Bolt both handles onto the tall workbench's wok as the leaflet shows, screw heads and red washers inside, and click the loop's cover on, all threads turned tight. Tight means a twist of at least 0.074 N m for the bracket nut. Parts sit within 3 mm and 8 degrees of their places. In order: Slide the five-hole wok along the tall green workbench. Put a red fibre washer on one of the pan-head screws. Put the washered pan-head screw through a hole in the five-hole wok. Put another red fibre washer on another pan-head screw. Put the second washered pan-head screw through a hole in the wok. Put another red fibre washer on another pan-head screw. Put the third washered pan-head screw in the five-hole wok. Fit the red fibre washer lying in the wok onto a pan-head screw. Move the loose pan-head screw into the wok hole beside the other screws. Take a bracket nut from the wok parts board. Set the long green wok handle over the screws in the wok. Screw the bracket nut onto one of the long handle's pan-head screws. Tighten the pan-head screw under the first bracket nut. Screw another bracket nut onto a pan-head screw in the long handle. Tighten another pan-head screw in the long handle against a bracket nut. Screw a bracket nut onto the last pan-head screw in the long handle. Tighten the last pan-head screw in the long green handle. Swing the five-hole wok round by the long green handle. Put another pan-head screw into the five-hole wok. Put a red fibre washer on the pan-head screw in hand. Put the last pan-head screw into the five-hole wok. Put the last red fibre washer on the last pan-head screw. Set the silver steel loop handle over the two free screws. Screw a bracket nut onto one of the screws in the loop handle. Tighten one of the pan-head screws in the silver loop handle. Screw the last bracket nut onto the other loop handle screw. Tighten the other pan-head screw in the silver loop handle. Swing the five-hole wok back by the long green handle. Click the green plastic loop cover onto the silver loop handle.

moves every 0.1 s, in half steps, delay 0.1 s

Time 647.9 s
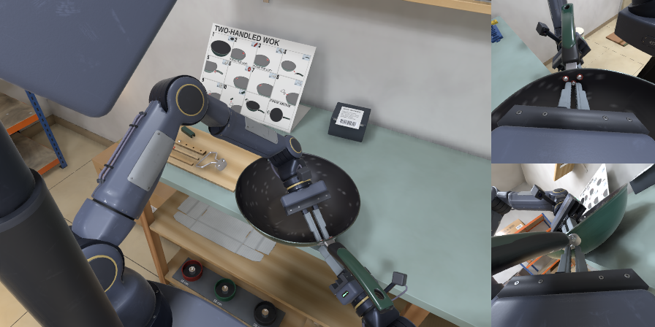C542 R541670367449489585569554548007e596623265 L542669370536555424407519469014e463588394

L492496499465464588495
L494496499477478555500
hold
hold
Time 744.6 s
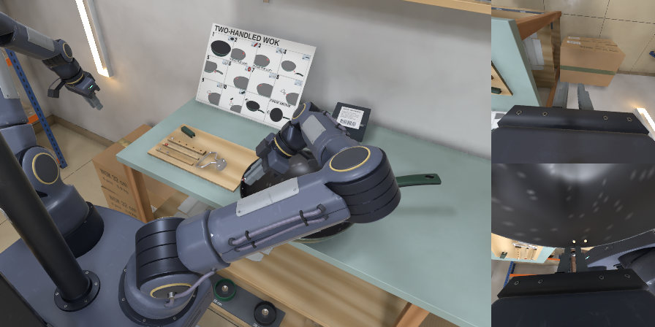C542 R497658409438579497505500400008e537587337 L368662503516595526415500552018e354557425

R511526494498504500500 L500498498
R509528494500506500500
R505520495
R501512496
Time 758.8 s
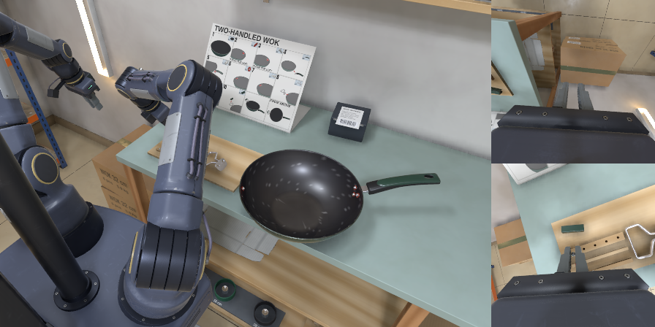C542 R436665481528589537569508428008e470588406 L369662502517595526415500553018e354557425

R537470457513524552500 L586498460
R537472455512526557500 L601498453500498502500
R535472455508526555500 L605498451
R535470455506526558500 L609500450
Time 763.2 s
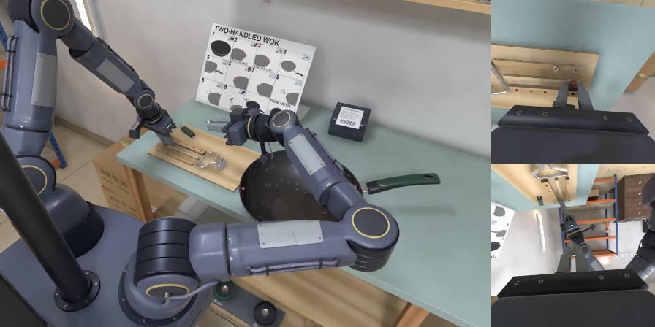C542 R472634439418530549449500414008e547620337 L431679476516595526415500552018e393558429

hold
hold
L498500498500500500497
hold
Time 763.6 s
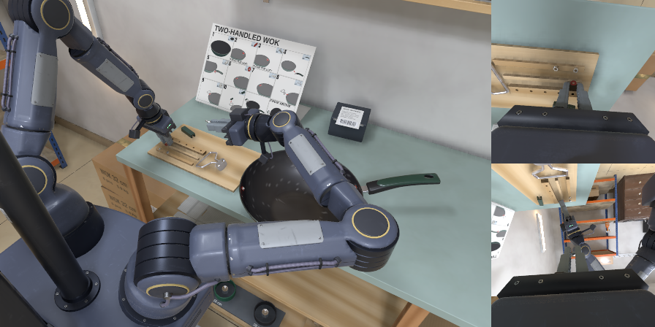C542 R472634439418530549449500414008e547620337 L431679476516595526415500552011e393558429

L498500498500500500497
hold
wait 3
L498494500
L498484498
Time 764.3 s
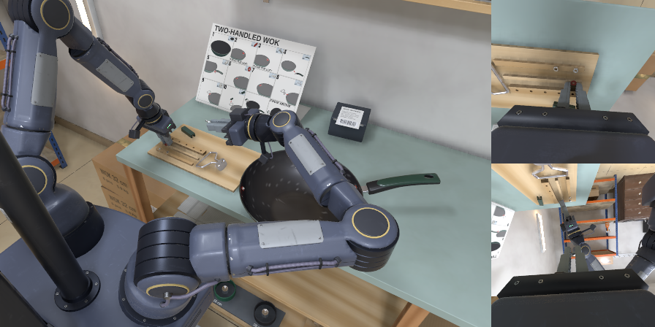C542 R472634439418530549449500414008e547620337 L431679476516595526415500552011e393558429

L500470498
L500460498500500498500
L503448495497496496500
L507442493492490491500
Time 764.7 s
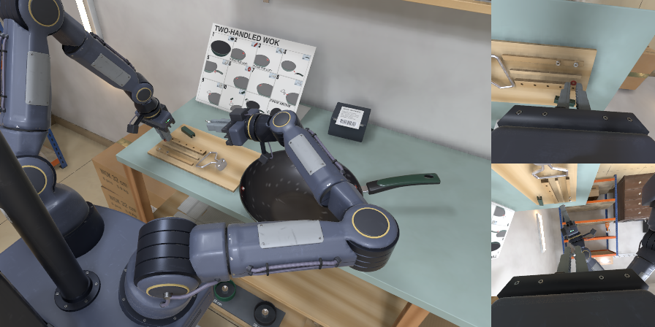C542 R472634439418530549449500414008e547620337 L431673476516595526415500552011e389556426

L515446483483480483500
L518458476473470476500
L523464471467462473500
L527466469464460472500
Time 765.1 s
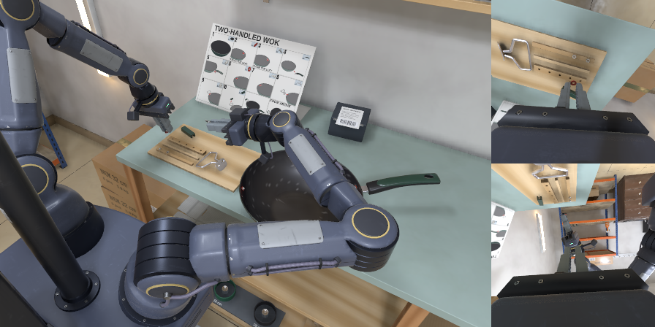C542 R472634439418530549449500414008e547620337 L434663472525595516408518536011e380553423

L529466466463462474500
L529464468461462475500
L527466469459462477500
L527466469456462480500
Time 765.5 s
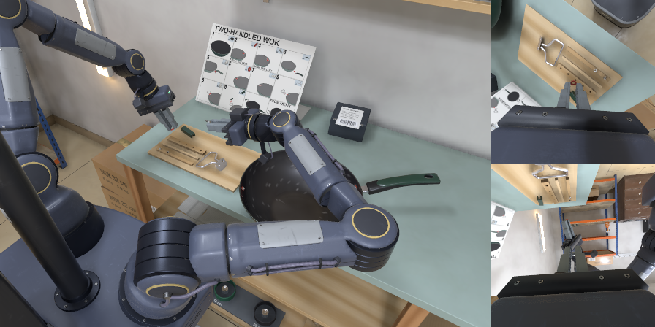C542 R472634439418530549449500414008e547620337 L440656466540592500408540502011e374553424

L527464469454464482500
L527464469454466482500
L525464469452466484500
L525462469451466486500
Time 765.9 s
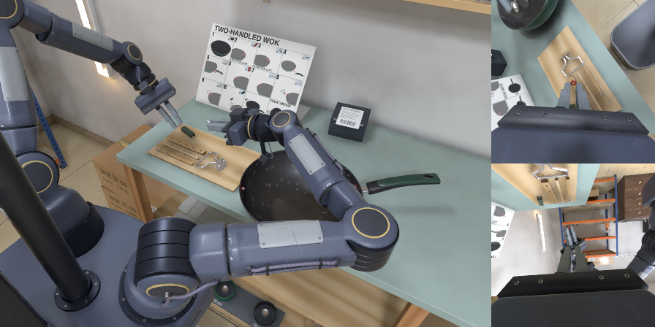C542 R472634439418530549449500414008e547620337 L446649460553583484418546465011e371553424

L527462469449468489500
L525462467449470489500
L525462469448474491500
L525462469448474493500
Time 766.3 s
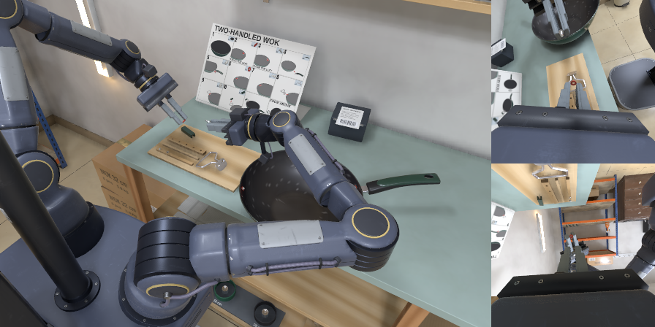C542 R472634439418530549449500414008e547620337 L452642454565570470433533433011e370554425

L525462471446476493500
L525464469448478495500
L527474471459486497500
L531484470471490499500
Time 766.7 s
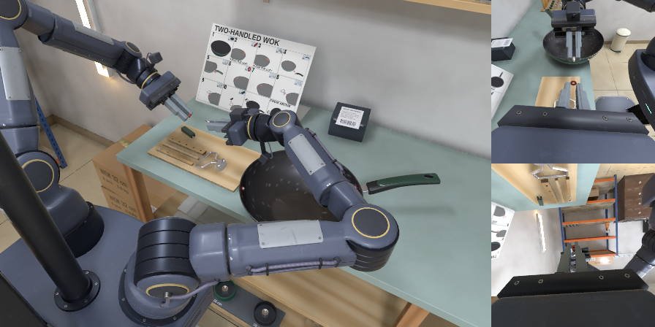C542 R472634439418530549449500414008e547620337 L457634448573554458447507416011e371555427

L534496474486496499500
L534504476
L529506481
L520504486
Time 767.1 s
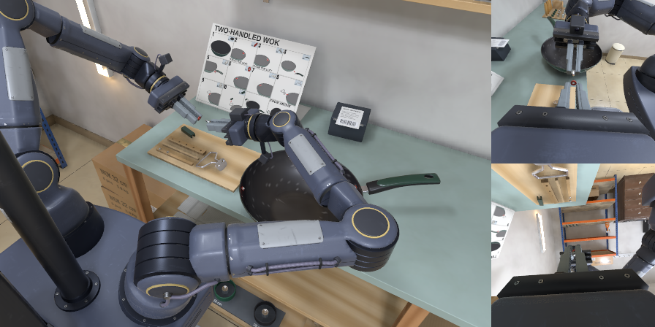C542 R472634439418530549449500414008e547620337 L465634443575549455449499414011e373556429

L509502492
hold
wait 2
L498496498
L502494498
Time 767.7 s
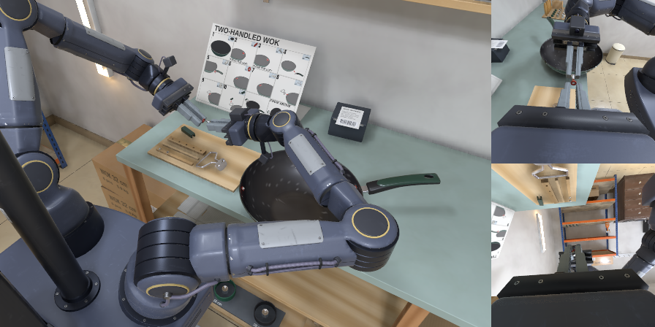C542 R472634439418530549449500414008e547620337 L467635442575549455449500414011e375557430

L504494497
L504496497
L501498496
L501500496
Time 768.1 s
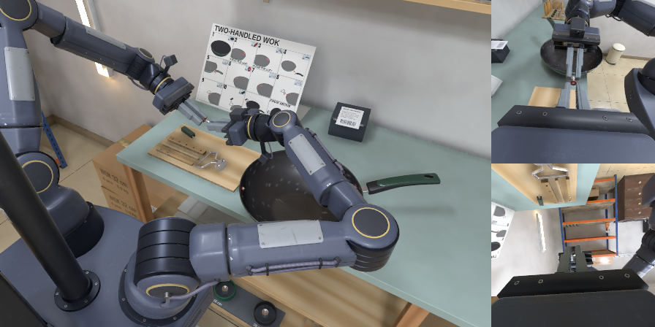C542 R472634439418530549449500414008e547620337 L467634442575549455449499414011e375556429

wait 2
L500498498
hold
L500498498
L500498498
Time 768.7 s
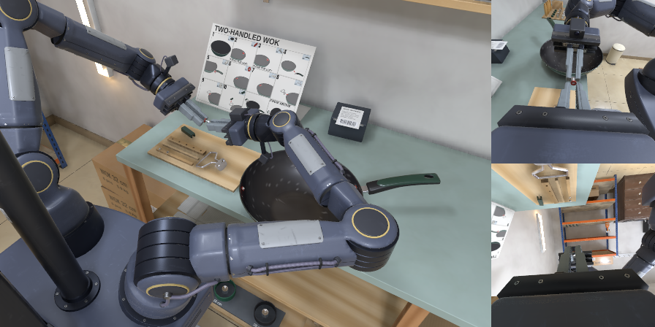C542 R472634439418530549449500414008e547620337 L468634441575549455449500414011e375556430

hold
L500500498
L502500498
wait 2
L499500496
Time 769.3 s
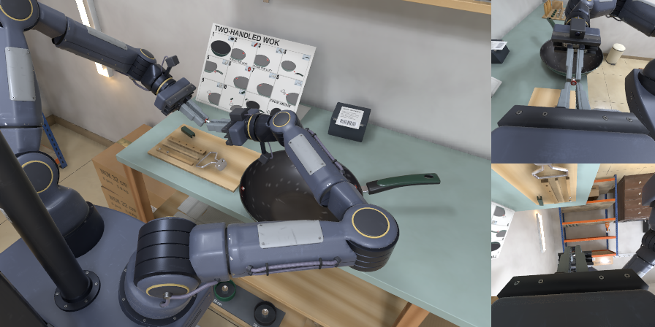C542 R472634439418530549449500414008e547620337 L469634441575549455449500414011e376557430

L501500496
L503500495
L503500495
L503500495
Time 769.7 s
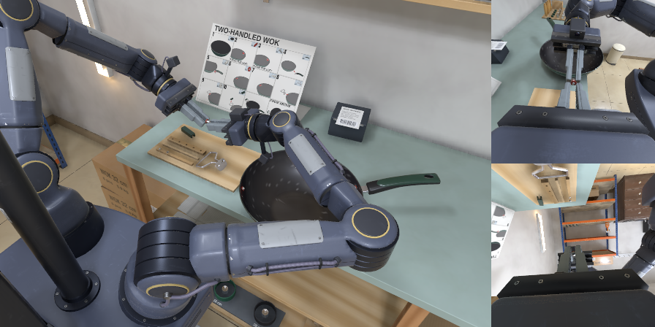C542 R472634439418530549449500414008e547620337 L469634441575549455449500414011e376557430

hold
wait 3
L500498498500500500507
hold
hold
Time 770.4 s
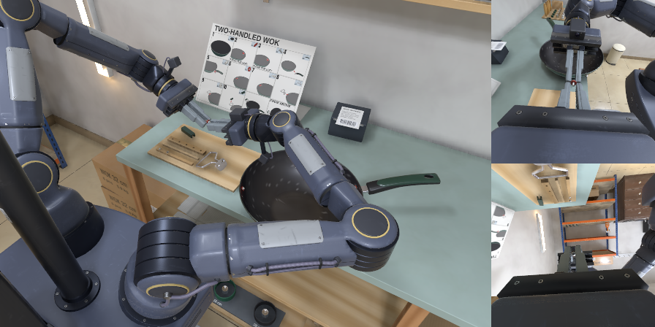C542 R472634439418530549449500414008e547620337 L470634440575549455449499414011e376557430

hold
hold
hold
hold
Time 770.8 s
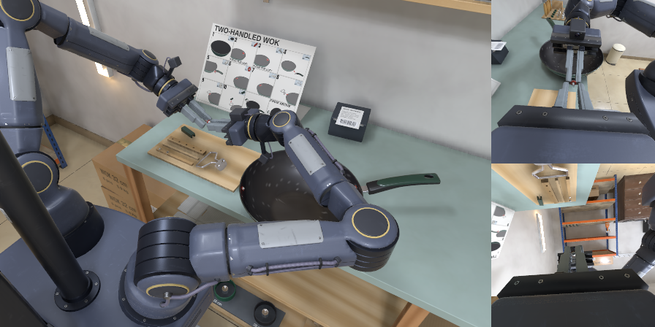C542 R472634439418530549449500414008e547620337 L470634440575549455449499414018e376557430

hold
L491498504
L481496507
L474494513
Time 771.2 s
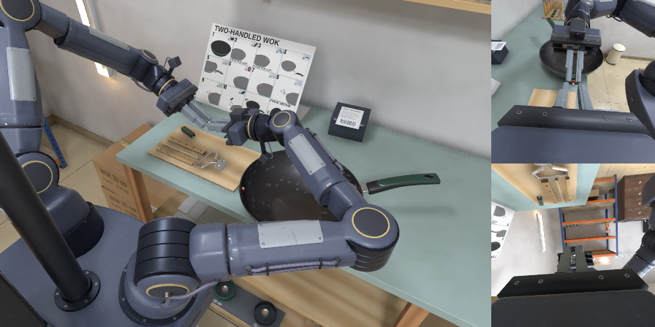C542 R472634439418530549449500414008e547620337 L470634440575549455449499414018e376557430

L470494514504500499500
L465500519514504499500
R501500494500498498500 L461508521524508500500
R517510472497490494500 L454518527539514501500
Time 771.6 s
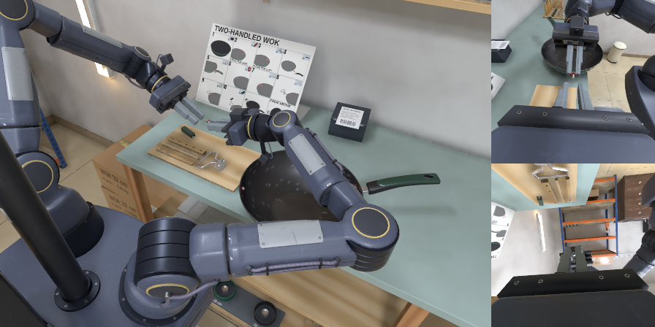C542 R472634439418530549449500414008e547620337 L464634444575551457448503414018e373556428

R539522446496482489500 L450526529549518503500
R559532422495474485500 L450528529554522505500
R569538406495466483500 L451528531554524505500
R572540402495462485500 L449528532552524507500
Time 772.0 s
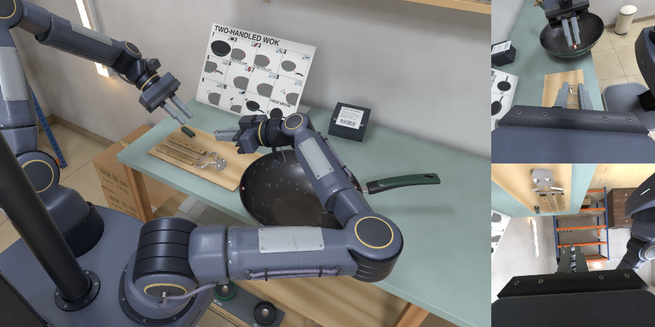C542 R479639430415537538459501409008e547621331 L454638450569564466438528426018e369554425

R572538402496462487500 L449528532552526509500
R570538404494462489500 L447528532553528511500
R562538414494464487500 L447528534551530511500
R538536440496474478500e499490492 L447528534549530514500
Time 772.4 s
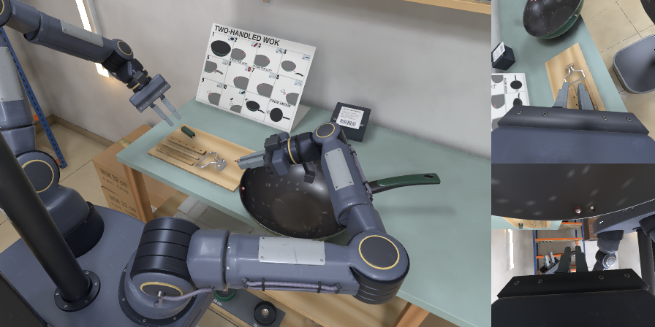C542 R494647410412546515484501401008e547622323 L444644456560578481425546453018e366552421

R514536465496486468500e497474496 L447528534550532515500
R495532485497494460500e496458501 L447526532548534518500
R489530496498498458500 L447526532546534520500
R490524500500500465500 L447526534542534521500
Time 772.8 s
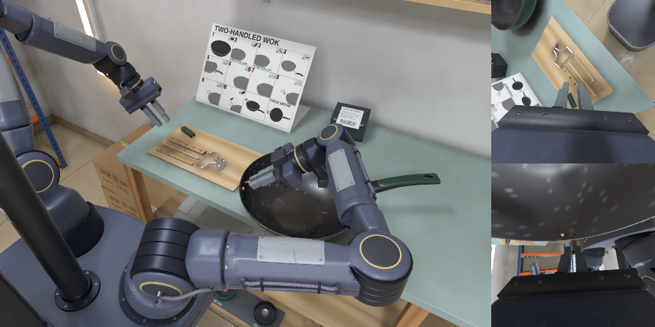C542 R499654402422563503496500400008e546617321 L434650463548588498413548489018e364551418

R492518499499500474500 L447526534543534523500
L447524534541534523500
R498500498501500494500 L449522532539534525500
L449524532538534528500
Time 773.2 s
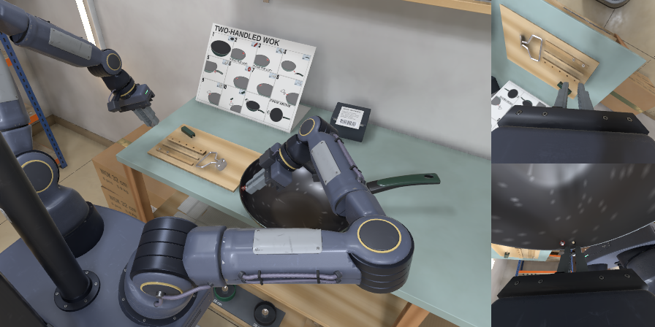C542 R498658402436576503496501400008e545610322 L423656470536592515408532524018e364550417

L452522529536532528500
L460518524527526524500
L472510515517518517500
L483504507510508508500
